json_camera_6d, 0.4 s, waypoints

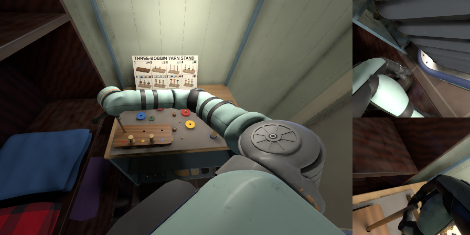R -276 -6 566, -7 60 79, -57 -67 47, 1, tips 15 28 90, 16 46 91, 5 38 53. L -245 768 612, 1 82 57, 14 56 -82, 81, tips 13 10 103, 18 -89 104, 3 -90 105. Base. Head -36 48. Camera 1435, 4 -63 -77
{"right": {"position": [-0.276, -0.006, 0.566], "rotation": [-0.817, 0.424, -0.391, -0.573, -0.675, 0.466], "gripper": 0.001, "thumb": [0.015, 0.028, 0.090], "index": [0.016, 0.046, 0.091], "middle": [0.005, 0.038, 0.053]}, "left": {"position": [-0.245, 0.768, 0.612], "rotation": [0.990, -0.087, 0.115, 0.144, 0.560, -0.816], "gripper": 0.081, "thumb": [0.013, 0.010, 0.103], "index": [0.018, -0.089, 0.104], "middle": [0.003, -0.090, 0.105]}, "base": [0.000, 0.000, 0.000], "head": [-0.621, 0.836]}

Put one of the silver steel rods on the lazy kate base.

{"right": {"position": [-0.275, -0.002, 0.570], "rotation": [-0.817, 0.424, -0.391, -0.573, -0.674, 0.466], "gripper": 0.000, "thumb": [0.015, 0.034, 0.088], "index": [0.017, 0.040, 0.088], "middle": [0.005, 0.037, 0.053]}, "left": {"position": [-0.245, 0.768, 0.612], "rotation": [0.990, -0.086, 0.116, 0.144, 0.559, -0.816], "gripper": 0.081, "thumb": [0.013, 0.010, 0.103], "index": [0.018, -0.089, 0.104], "middle": [0.003, -0.090, 0.105]}, "base": [0.000, 0.000, 0.000], "head": [-0.620, 0.836]}
